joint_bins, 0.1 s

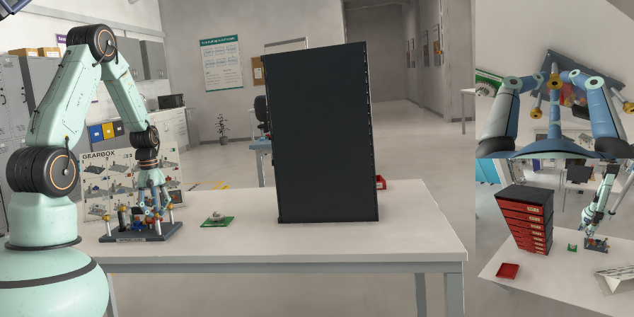R joints -18 22 119 -7 30 -85, 373 130 95, 0 -1 -100, -32 95 -1, 20, tips 0 -18 145, 16 9 145, -16 10 145. Torso joints 205. Base. Camera -524 -1008 472, 75 64 -16, 63 -77 -12

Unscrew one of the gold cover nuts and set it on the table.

128 128 128 128 128 83 10 128 128 128 128 128 128 128 128 128 128 128 128 128
